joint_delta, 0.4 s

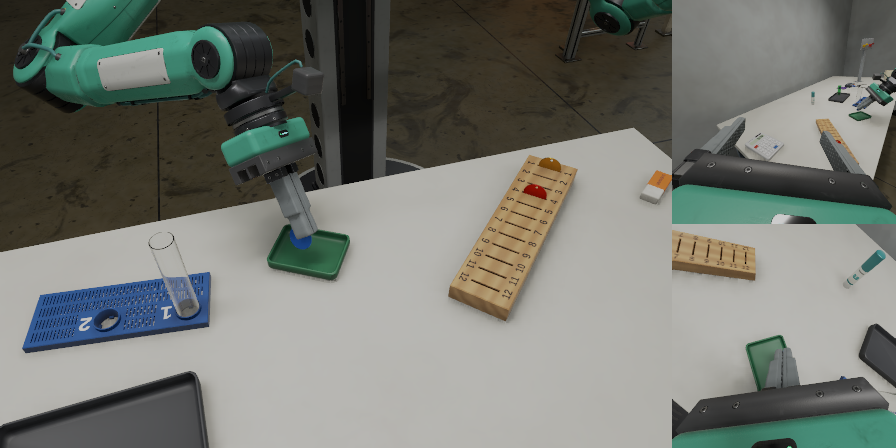R joints 16 54 -22 125 -140 72 -6, 566 -316 59, 63 14 -76, 61 -70 38, 0. L joints 17 37 3 115 90 -55 130, 608 260 242, 62 -78 -10, -77 -58 -27, 110. Torso joints 585. Camera 998 -418 485, -68 22 -69, 35 94 -4

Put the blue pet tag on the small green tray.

R483499496494485482499499
